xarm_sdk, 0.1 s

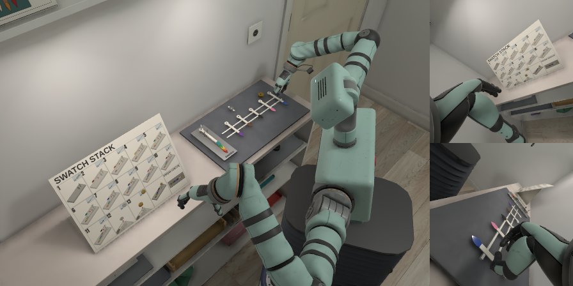R 327 -483 52, 5 -3 -100, 50 86 0, 5, tips 14 27 90, 15 53 92, 5 36 62. L 420 355 329, 0 0 -100, -100 0 0, 81, tips 13 10 103, 18 -89 104, 3 -90 105. Base. Camera 235 859 1184, 19 -64 -75, -96 -29 0
right.set_servo_cartesian([326.8, -483.1, 52.5, 179.9, 3.3, 149.8])
right.set_gripper_position(54)
right.move_thumb(14.5, 26.7, 90.3)
right.move_index(14.7, 52.7, 91.9)
right.move_middle(4.9, 36.1, 62.1)
left.set_servo_cartesian([420.0, 355.5, 329.2, 179.9, 0.0, -90.0])
left.set_gripper_position(850)
left.move_thumb(12.7, 10.3, 103.3)
left.move_index(17.8, -89.0, 104.3)
left.move_middle(3.5, -89.5, 105.3)
base.move(0.0, 0.0, 0.0)

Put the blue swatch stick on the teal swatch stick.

right.set_servo_cartesian([327.4, -482.3, 37.6, 179.9, 3.3, 149.8])
right.set_gripper_position(58)
right.move_thumb(14.6, 26.7, 90.3)
right.move_index(14.8, 51.7, 91.8)
right.move_middle(4.8, 36.2, 62.4)
left.set_servo_cartesian([419.9, 355.5, 329.3, 179.9, 0.0, -90.0])
